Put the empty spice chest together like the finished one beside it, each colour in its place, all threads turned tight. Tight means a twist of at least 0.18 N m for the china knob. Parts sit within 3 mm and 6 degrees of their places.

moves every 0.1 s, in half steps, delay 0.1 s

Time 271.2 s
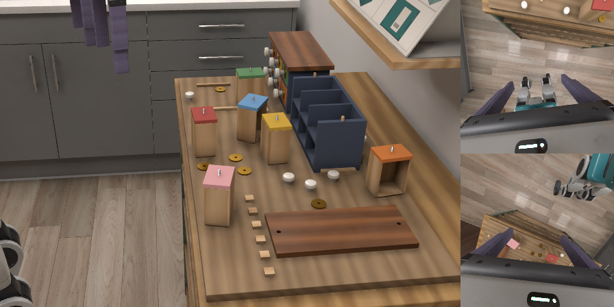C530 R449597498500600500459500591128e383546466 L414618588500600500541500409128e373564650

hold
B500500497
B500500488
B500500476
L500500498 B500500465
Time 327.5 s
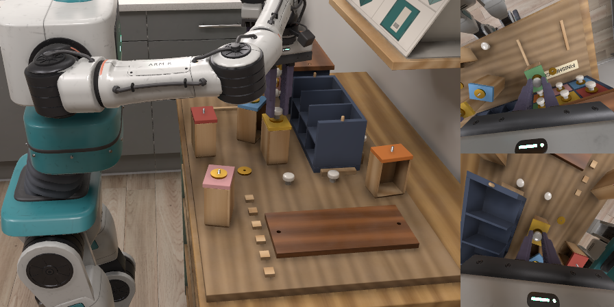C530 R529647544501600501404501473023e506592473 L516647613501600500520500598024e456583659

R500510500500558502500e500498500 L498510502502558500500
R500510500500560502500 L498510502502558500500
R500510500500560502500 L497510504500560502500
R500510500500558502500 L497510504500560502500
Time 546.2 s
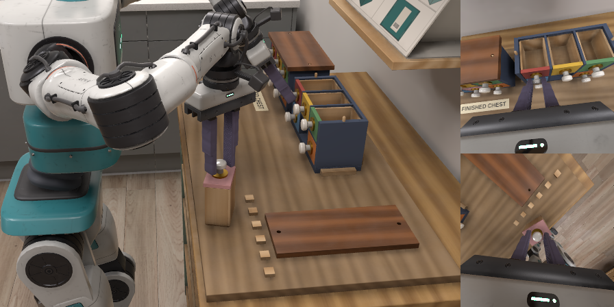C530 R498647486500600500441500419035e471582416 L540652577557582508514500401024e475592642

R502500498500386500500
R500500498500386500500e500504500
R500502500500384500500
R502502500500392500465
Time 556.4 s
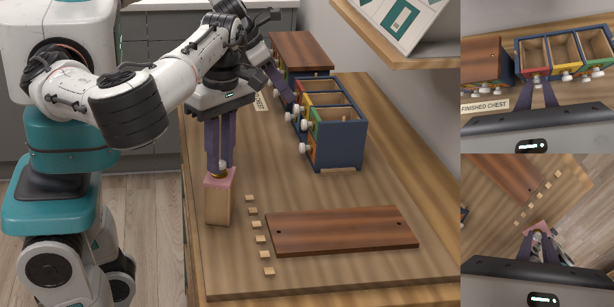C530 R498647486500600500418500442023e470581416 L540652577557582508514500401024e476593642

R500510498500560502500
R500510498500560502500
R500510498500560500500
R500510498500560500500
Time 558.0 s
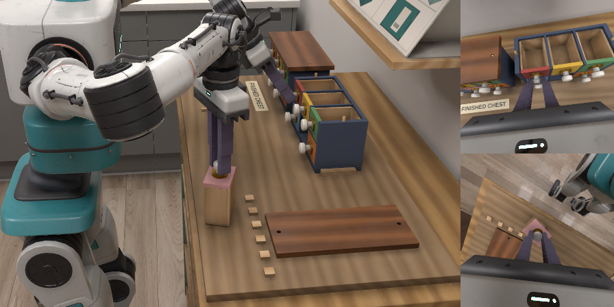C530 R498647486500600500462500593023e469578416 L540652577557582508514500401024e476592642

R500510498500560502500
R500510498500560502500
R500510500500560502500
R500510500500560500500
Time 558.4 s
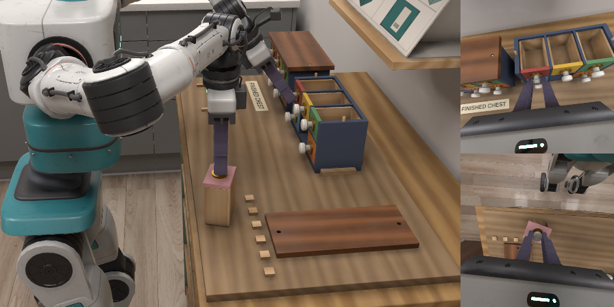C530 R498647486500600500506500600023e469577417 L540652577557582508514500401024e476592642

R500510498500560500500e496492501
R500510498500558502500
R500510498500558502500
R500510498500560502500
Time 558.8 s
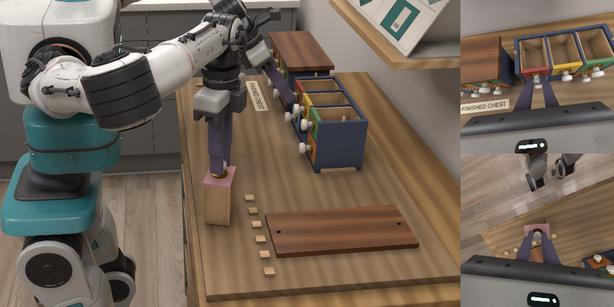C530 R498647486500600500548500587023e469575417 L540652577557582508514500401024e476593642

R500510500500560500500
R500508500500560500500
R500506498502560502500e496492501
R500506498502560502500
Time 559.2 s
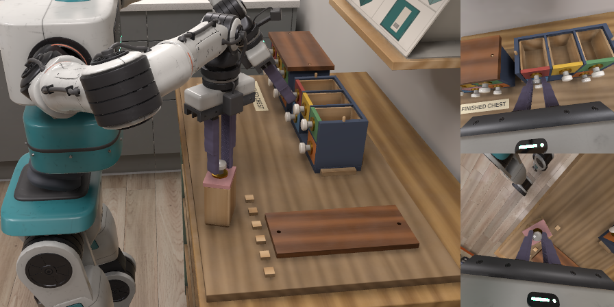C530 R498647486500600500582500557023e468574417 L540652577557582508514500401024e475593642

R500504500500556500512
R500504500500534500500
R500504498500512500500
hold
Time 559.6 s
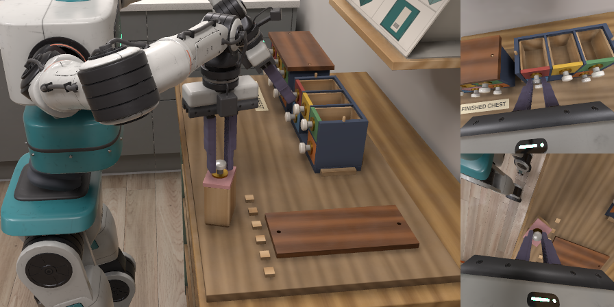C530 R498647486500600500594500534034e468574417 L540652577557582508514500401024e475592642

hold
hold
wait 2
R502498500500452500500
R502496500500402500500e504506501
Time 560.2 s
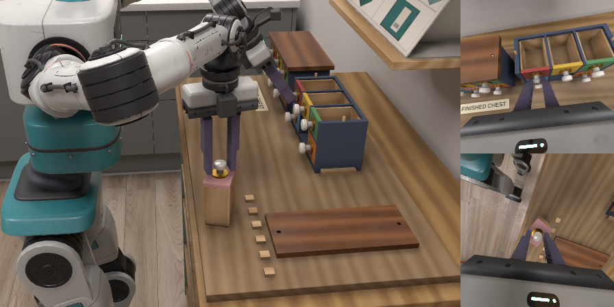C530 R498647486500600500588500547035e468574417 L540652577557582508514500401024e475592642

R500498500500386500500
R500500500500384500500
R502502498500384500500e502508498
R502502498500384500500
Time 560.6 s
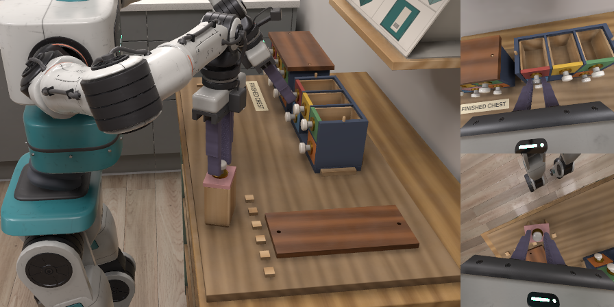C530 R498647486500600500520500598035e469576416 L540652577557582508514500401024e475592642

R500500500500384500500
R500502500500384500500
R502502500500384500500e504506501
R502500500500386500500
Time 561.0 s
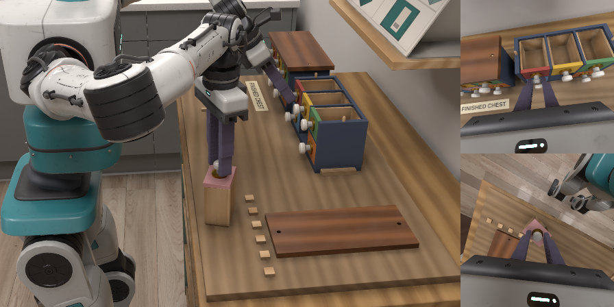C530 R498647486500600500437500578035e469579416 L540652577557582508514500401024e475592642

R500500500500386500500
R500502498500384500500e502506500
R500502498500384500500
R502500500500384500500
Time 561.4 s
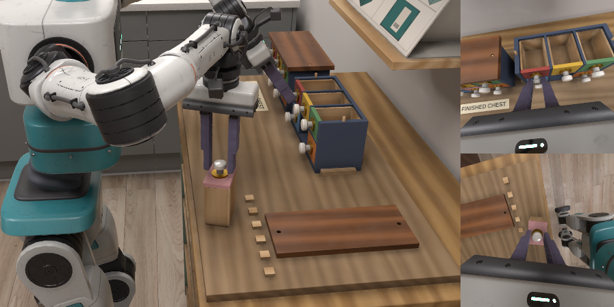C530 R498647486500600500400500501035e470581416 L540652577557582508514500401024e475593642

R502500500500384500500e502504498
R502500500500384498500
R500500500500384498500
R500502498500386500500
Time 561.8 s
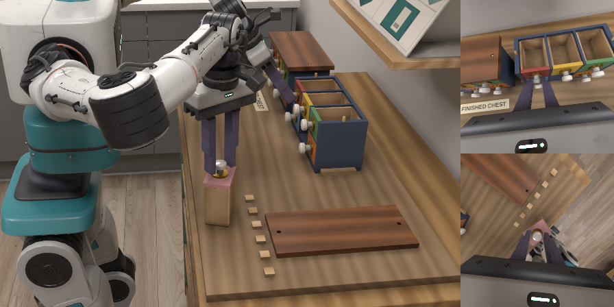C530 R498647486500600500436500423035e471582416 L540652577557582508514500401024e475592642

R502502498500386500500e500506498
R502502500500384500500
R500500500500384500500
R500500500500392500465e500506498
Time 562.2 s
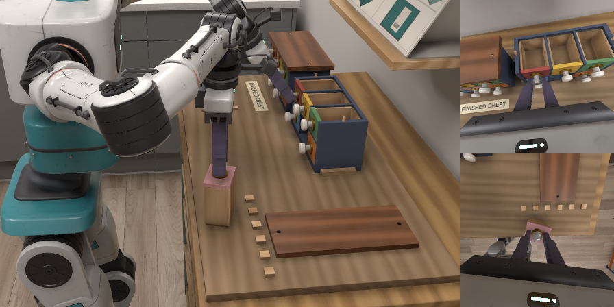C530 R498647486500600500518500402035e472584416 L540652577557582508514500401024e475592642

R502502498500434500500
R502500498500476502500
hold
hold
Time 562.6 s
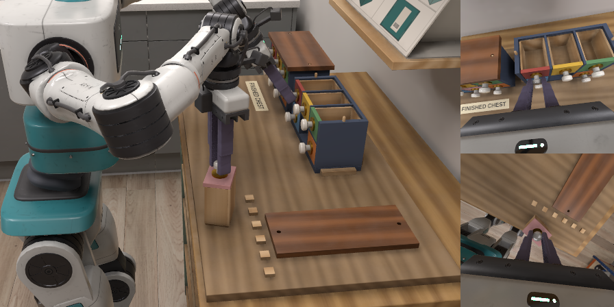C530 R498647486500600500546500411024e472585416 L540652577557582508514500401024e475593642

hold
R500512500500550500500
R500520500500598500500e496498497
R500520500500614500500e496496497
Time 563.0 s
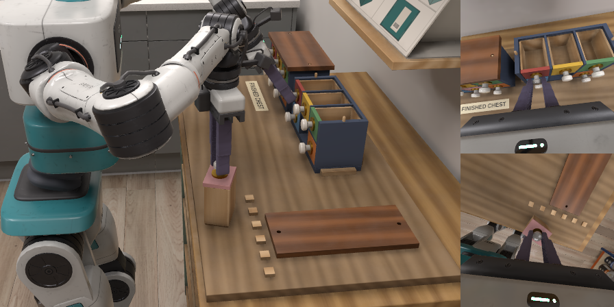C530 R498647486500600500512500401024e471584416 L540652577557582508514500401024e476593642

R502522500500616500500e498500498
R502522498502618500500e496500499
R502522498502618502500
R500520498500616502500
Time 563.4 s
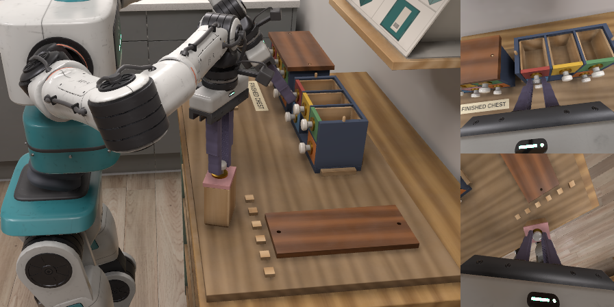C530 R498647486500600500431500427024e471582416 L540652577557582508514500401024e476593642

R500520498500616502500
R500520498500618502500e498494500
R500522498500618502500e498492500
R500522498500616502500e500498500
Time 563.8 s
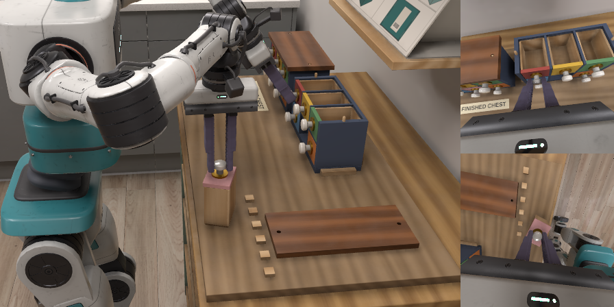C530 R498647486501600500400501507024e470581416 L540652577557582508514500401024e476593642

R500522498500616502500e500498500
R500522498500616502500e498498498
R500522498502616502500e498500500
R500522498502618502500e498498500
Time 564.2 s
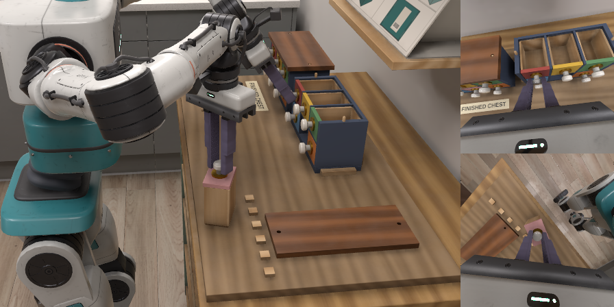C530 R498647486501600500441501581024e470579416 L540652577557582508514500401024e476593642

R500522498500618502500e500496500
R500522498500616502500e500498500
R500520498502616502500e498498500
R500520500502618502500e498498500
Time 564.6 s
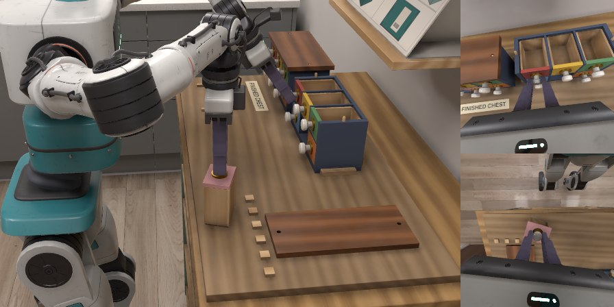C530 R498647486501600500524500597024e469577416 L540652577557582508514500401024e476593642

R500520500502618502500e500498502
R500520500502618502500e500496502
R500520500500618502500e500494502
R500520500500618502500e500494502
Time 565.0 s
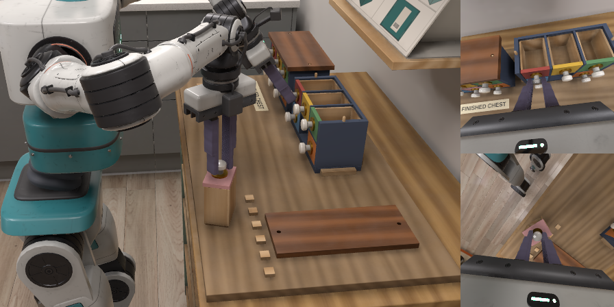C530 R498648486500600500590500544024e469575417 L540652577557582508514500401024e476593642

R500518500500612500500e498494500
R500516498500570500500
R501516496500528502500
hold
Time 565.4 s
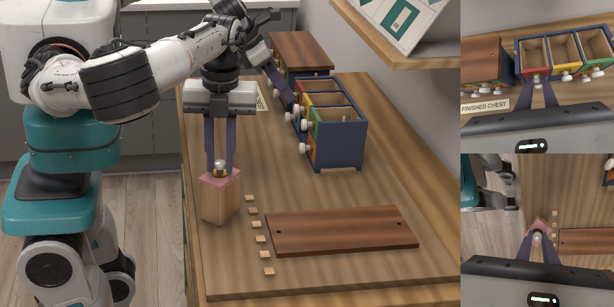C530 R498648486500600500600500494024e468574417 L540652577557582508514500401024e476593642

hold
hold
R501506496
R501496496500496500500
R500494498500462500500
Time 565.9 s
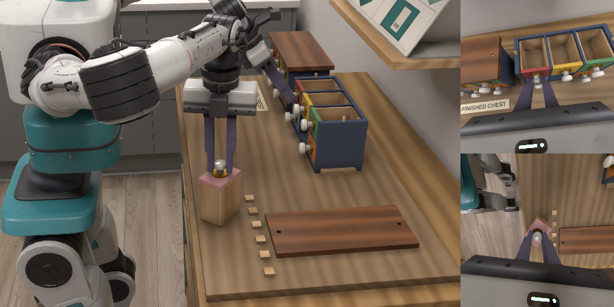C530 R498648486500600500600500493024e468574417 L540652577557582508514500401024e475593642

R500496500500426500500
R500500500500412500500e502504500
R502500500500410500500
R502500500500408500500
